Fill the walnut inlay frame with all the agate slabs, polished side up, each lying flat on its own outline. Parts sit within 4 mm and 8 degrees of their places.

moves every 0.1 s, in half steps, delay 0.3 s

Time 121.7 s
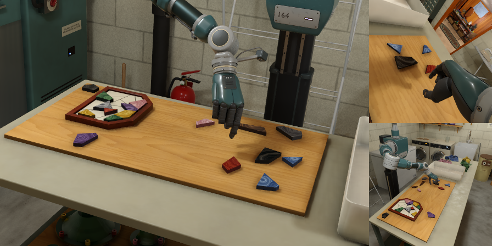C526 R548645547500600500520500402021t515522625i515572626m507543574r490540566l479539559e484566621

R603504469498476499500e564498435
R582510477498482499500
R560516484500486500500
R537522491501492498500
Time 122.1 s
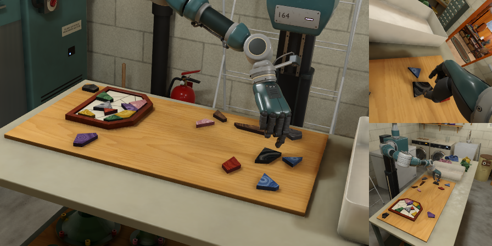C526 R573646539500600500540500408021t515522625i515572626m507543574r490540566l479539559e498567604

R519520494
R509514499498498499500
R504508501
hold
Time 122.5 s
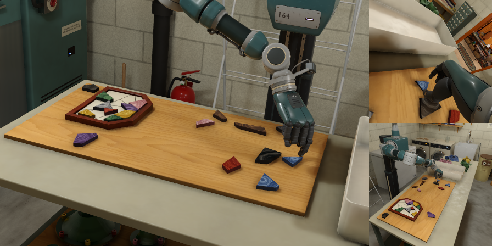C526 R582650537501600500546500411021t515522625i515572626m507543574r490540566l479539559e505569598

R502502501
hold
hold
R501506503
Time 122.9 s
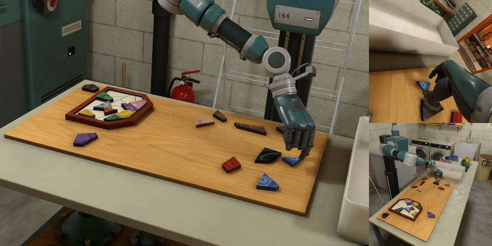C526 R582651537501600499546499411021t515522625i515572626m507543574r490540566l479539559e505570598

R503512503
R503518503
R503522503t500503500i500497500
R503520503t500506499i500494499m500500499l500500499
R503512503t500503500i500497500m499500500l500499500
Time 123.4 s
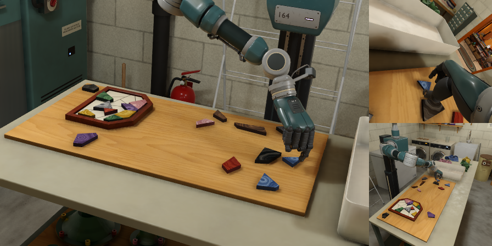C526 R582653537501600499546499411021t515522625i515572626m507543574r490540566l479539559e505572598

R502504501
Rl500500501
hold
Rt500502500i500496500
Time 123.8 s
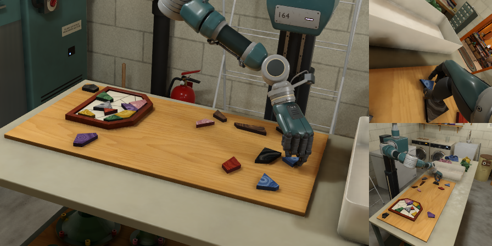C526 R582656537501600499546499411015t515526624i515568626m506543574r490540566l479539559e505574598

Rt500505500i500494500
Rt500505500i500493500
Rt500505500i500493500
Rt500503499i500495498l500500499
Rt500505499i500494498m500500497r500501498l500500497
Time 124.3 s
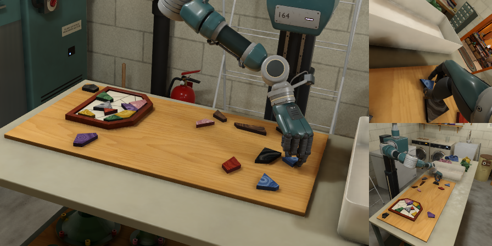C526 R582656537501600499546499411012t515527625i516565626m506543574r490540566l479539560e505574598

Rt500505498i501495498r500500497
Rt500506498i501496499
Rt500505499m500500497r500500497l500501498
hold
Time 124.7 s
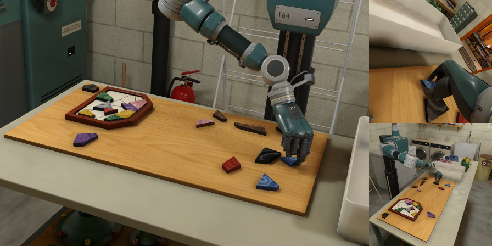C526 R582656537501600499546499411007t515530624i516560625m506543573r490541565l479539558e505574598

Rm500500497l500501498
Rr499501499
R504494501
R504486501
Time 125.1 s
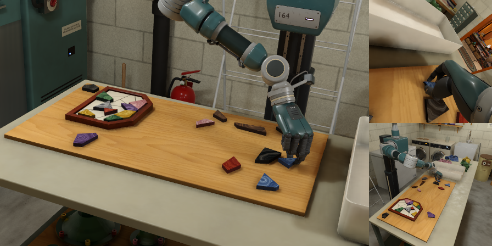C526 R582656537501600499546499411003t515533624i516559625m506543569r491541561l478540555e505574598

R504474501
R501464503i500498500
R499460502502504501500
R497462503502506501500t500499501i499502501m500500506r500499506l501499505
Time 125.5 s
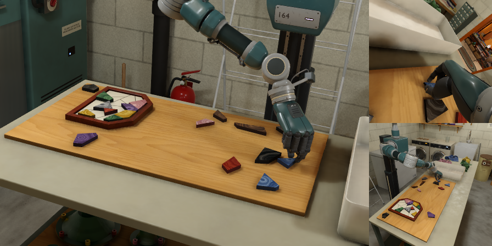C526 R583653537501600499546499411001t515535623i517557624m506543568r490541561l478541555e505572598

R496470507500512500500t500502501i500499501
R490480509500520500500i500498501
R483490513500530500500t500504500i500496500r500500501
R475498517499538502500t499505500i500495500
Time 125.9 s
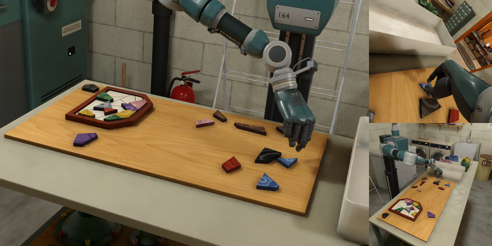C526 R581646538501600500542500409001t515534624i516558625m506543572r490540565l479539559e503568599

R482500515499530502500t500504500i501495500
Rt500504500
R502500501500502500500t500501500
R504500501t501505498i501493498m500500499r500500498l500500498
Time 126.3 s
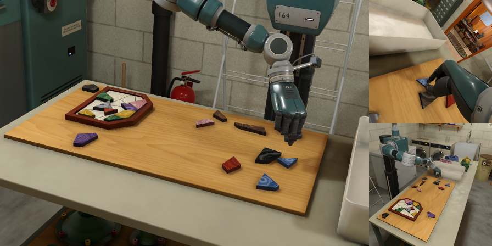C526 R577645541500600500520499402000t515539624i516553626m506543574r490540566l479539560e501569601

Ri500494498m500500497r500500497
Rr500500498
R502500501t500503499i500499499r500500499
Rt500494500i499509501m500500501r500500501
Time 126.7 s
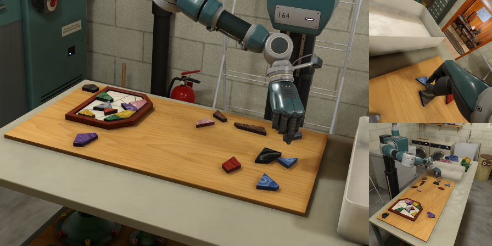C526 R577645541500600500520499402000t515539624i517550625m506543573r490540565l479539558e501570601

Rt500485500i498518500m500500503r500500502l500500501
Rt500484500i498522501l500500502
Ri498519500
Ri500509499
Ri500502499
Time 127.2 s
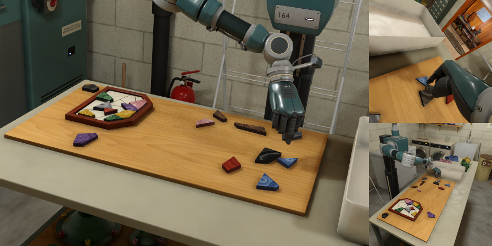C526 R577645541500600500520499402006t515531624i516559627m506543573r490540565l478539558e501570601

hold
hold
hold
hold
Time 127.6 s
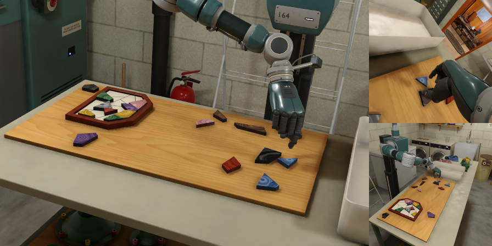C526 R577645541500600500520500402021t515522624i515572625m506543574r490540566l478539560e501570601

R502498501
hold
R502496501
hold
R504498501
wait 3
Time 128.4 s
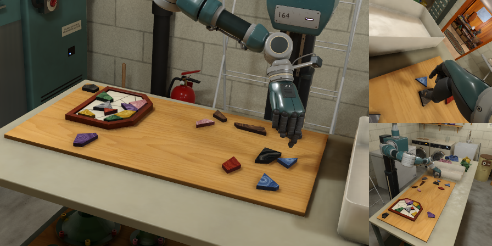C526 R577644540500600500520499402021t515522624i515572625m506543574r490540566l478539560e501569601

R499500502500502500500t500494500i500506500
R493500502500504500500t500493500i500507500
R476498502500512500500
R456498504500522500500i500503500
R428500507500534500500
R404500508500544500500
R385500510500556500500
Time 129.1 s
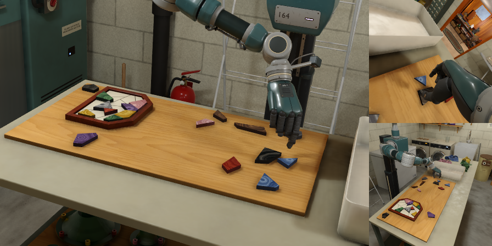C526 R573644541501600500513500401031t515515624i515578625m506543574r490540566l478539560e498570603

R372500510499562502500
R365500512499564502500
R361500511500564500500
R361500511500566500500
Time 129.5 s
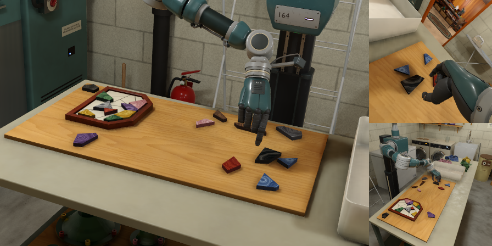C526 R551644542501600499478500402031t515515624i515579625m506543574r490540566l478539560e489571613

R361500511502566501500e477496537
R363500511501566503500e481492532
R363500511501566503500
R363500511499564502500
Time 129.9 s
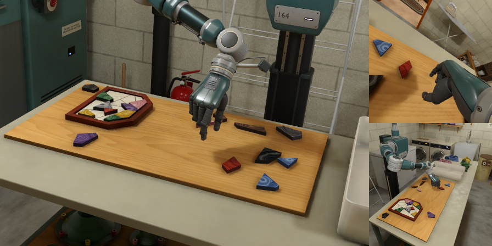C526 R521645545501600499436500424031t515515624i515579625m506543574r490540566l478539560e482571624

R361500511500564500500
R361498511500566500500
R363498511501564503500
R374502511501560503500
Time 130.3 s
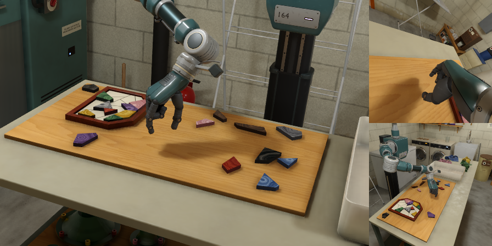C526 R491645547501600499408500462031t515515624i515579625m506543574r490540566l478539560e479571629

R386504508499556502500
R407510507499546502500
R430518506501534503500
R458520505501520503500
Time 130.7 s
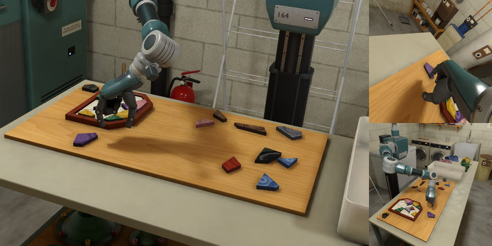C526 R463646549501600500400501508031t515515624i515579625m506543574r490540566l478539560e480573627

R480518504499510502500
R493512502
R500506500
hold
